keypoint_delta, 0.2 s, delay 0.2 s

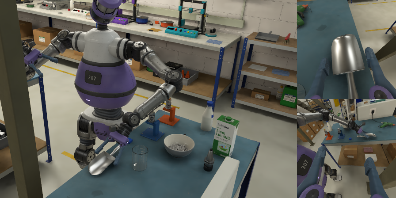R -494 545 1441, 86 41 -30, -47 42 -78, 100. L -146 827 1080, -49 62 -62, -85 -18 49, 93. Camera 1762, 2 44 90, 100 -5 0

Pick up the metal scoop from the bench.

R500500500 L500505499525507488476496515
